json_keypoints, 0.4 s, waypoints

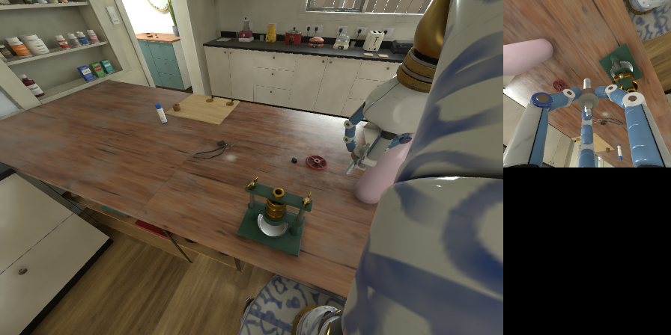R 332 60 334, 20 2 -98, -36 93 -6, 25, tips 0 -19 146, 19 11 146, -18 10 147. Base. Head 20 46. Camera 16 179 557, 66 24 -72, 34 -94 0
{"arm": {"points": [308.6, 57.8, 451.6, 340.6, 38.9, 335.3, 324.1, 81.1, 332.8], "thumb": [0.0, -19.0, 146.2], "index": [19.0, 11.3, 145.5], "middle": [-18.2, 10.4, 146.5]}, "base": [0.0, 0.0, 0.000], "head": [0.349, 0.800]}

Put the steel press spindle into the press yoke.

{"arm": {"points": [300.5, 170.0, 438.2, 317.6, 163.8, 318.6, 290.7, 178.8, 317.9], "thumb": [-1.0, 1.0, 135.4], "index": [-6.8, -3.6, 128.8], "middle": [8.1, -5.4, 129.5]}}
